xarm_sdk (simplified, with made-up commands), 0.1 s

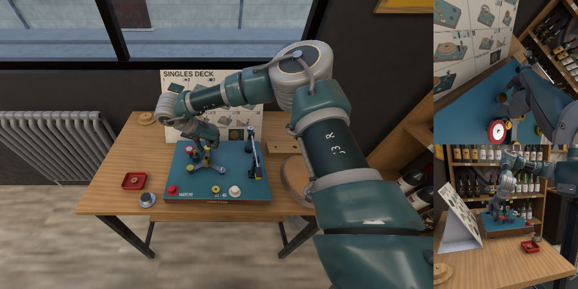R 567 -106 883, 0 0 -100, 6 -100 0, 18, tips 15 24 124, 15 70 126, 6 43 73, -10 41 63, -22 40 58. Base. Camera 133 -23 1345, 68 -18 -71, -26 -97 0
arm.set_servo_cartesian([566.7, -105.7, 883.0, 179.8, 0.1, 3.4])
arm.set_gripper_position(161)
arm.move_thumb(14.6, 23.6, 124.1)
arm.move_index(15.0, 70.1, 125.8)
arm.move_middle(5.9, 43.4, 73.1)
arm.move_ring(-9.9, 40.9, 63.1)
arm.move_little(-21.7, 39.7, 57.8)
base.move(0.0, 0.0, 0.0)

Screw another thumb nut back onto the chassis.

arm.set_servo_cartesian([566.9, -106.3, 883.6, 179.9, 0.3, 28.9])
arm.set_gripper_position(162)
arm.move_thumb(14.0, 24.0, 124.2)
arm.move_index(14.8, 69.7, 125.8)
arm.move_middle(5.8, 43.5, 73.7)
arm.move_ring(-9.9, 40.8, 65.0)
arm.move_little(-21.6, 39.9, 57.9)
